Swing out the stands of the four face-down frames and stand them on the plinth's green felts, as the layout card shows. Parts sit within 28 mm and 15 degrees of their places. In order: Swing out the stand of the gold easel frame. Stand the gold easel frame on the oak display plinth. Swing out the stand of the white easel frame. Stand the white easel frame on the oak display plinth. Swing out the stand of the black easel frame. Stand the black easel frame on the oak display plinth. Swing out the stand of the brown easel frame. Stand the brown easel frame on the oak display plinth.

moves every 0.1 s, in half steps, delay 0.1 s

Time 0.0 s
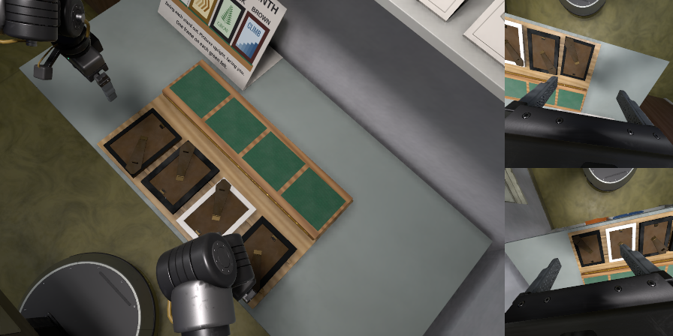C570 R500706263500600500427500568110e500633201 L424699367500600500427500569110e363629354

hold
B504500498
B516500493
B530500487
B543499481
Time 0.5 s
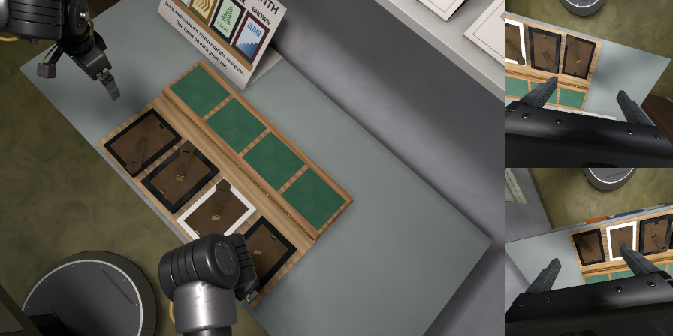C570 R502705263501600501428500569110e502633202 L427698368501600500428500570110e366629356

B552499476
R508504502 B556499476
L503500499 B556499476
B550499477
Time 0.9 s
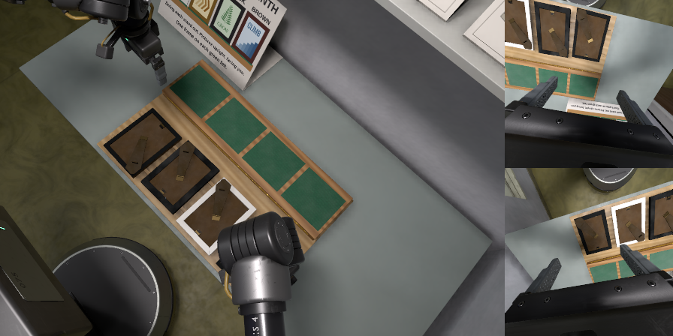C570 R524706271500600500434500575110e518633210 L458699382500600500434500575110e396629374

B541499482
R495498497 L495496497 B529500488
B514500494
hold
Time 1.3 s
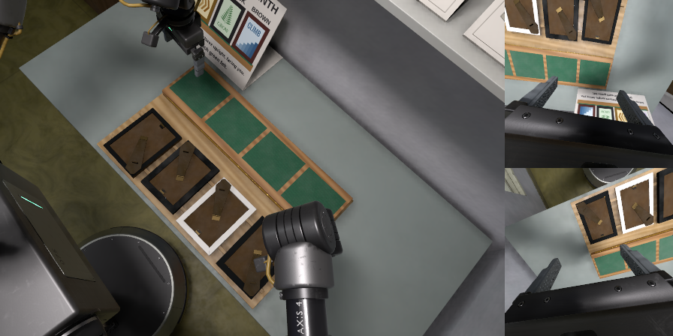C570 R536707274500600500437500577110e527633213 L474700388499600500437500578110e411629381

hold
hold
hold
hold
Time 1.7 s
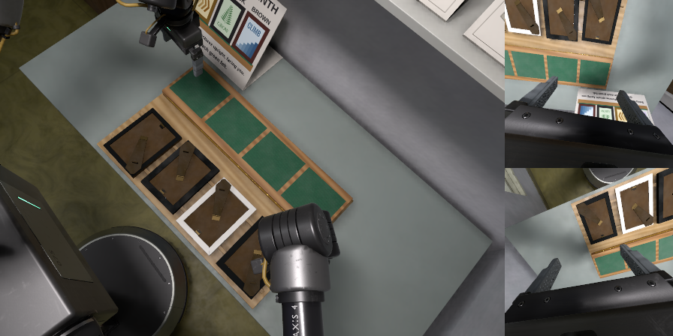C570 R534706273500600500437500577110e526633212 L472699386500600500437500578110e411629381

hold
hold
hold
R494510495500488500460e496496494 L501500487496512498460e497494496
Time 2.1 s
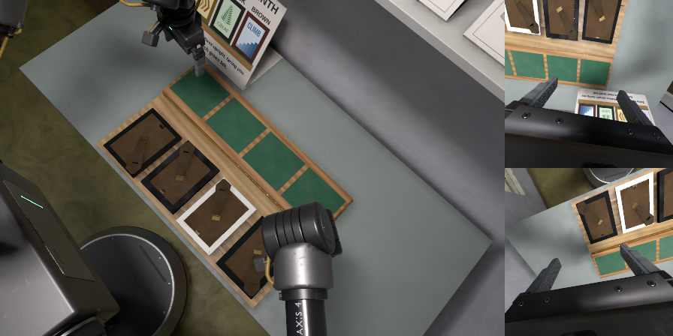C570 R534706273500600500437500577110e526633212 L473699387500600500437500578110e411629381

R488522492500474500460e496496489 L508506477490524498460e497488492
R482534487500462500460e507510486 L514508465484536497460e496488489
R476542484500450500460 L516508452481548493460e497492496
R475548482500442500460 L517508444478554490460e497504507
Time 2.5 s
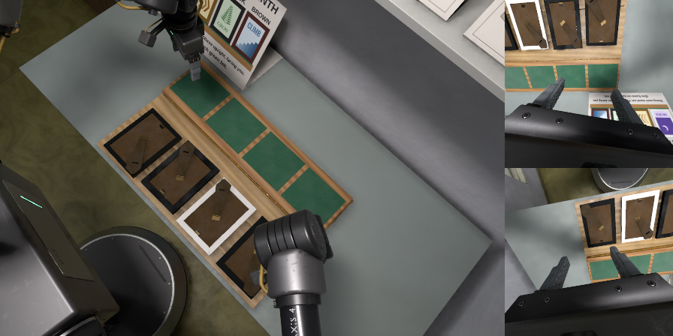C570 R531712271500600500421500562069e527633211 L475700381501600491455508589079e411627380

R473550483500438500464 L518510442476558486500
R475550484500436500500 L518512442475560482500
R476548486500436500500 L518510442476558480500
R478546485499436502500 L519510440477558478500
